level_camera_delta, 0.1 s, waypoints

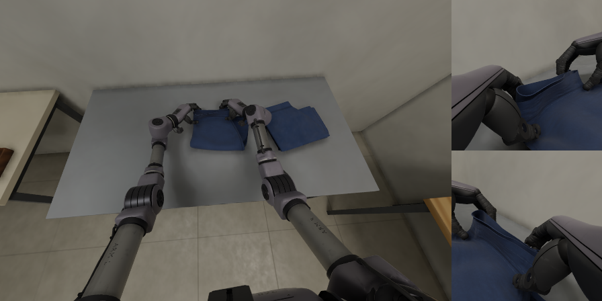R -7 653 508, -55 82 15, -44 -44 78, 40, tips 15 19 125, 23 75 126, 5 75 125, -13 74 122, -34 75 109. L -148 654 489, 53 80 28, -23 45 -86, 41, tips 15 -19 124, 23 -75 125, 5 -75 125, -13 -75 121, -34 -75 109. Base. Head -8 66. Camera 689, 0 91 41, 100 0 0

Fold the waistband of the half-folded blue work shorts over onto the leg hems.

R500500500500500500501t500499500i500500500m500501500r500501500l500499501 L500499500499500500501t500500500i500499500m500500500r500500500l500500500 B499500500 E499500
